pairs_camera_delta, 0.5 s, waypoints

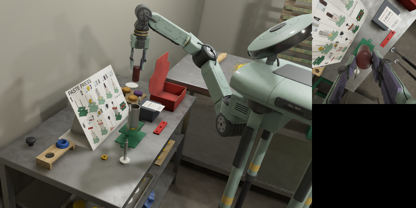R -91 -184 1423, -14 87 47, 97 2 26, 35. Base. Camera 1654, 13 -88 -46

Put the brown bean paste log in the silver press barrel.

position x=+0 y=+0 z=+1 rotation rx=-0.1 ry=+0.0 rz=+0.0 grip=-1 | base forward=-45 left=+51 turn_left=+0.0
